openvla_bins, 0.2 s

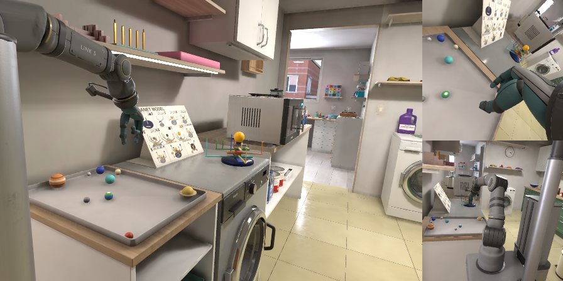R -235 -1 744, -16 98 12, 39 -5 92, 24, tips 12 14 104, 13 64 105, 5 37 62. Base. Camera 348, 5 -98 -18

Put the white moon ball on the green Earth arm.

128 128 128 128 128 128 76 128 128 128 128 128 128 128 128 128 163 126 128
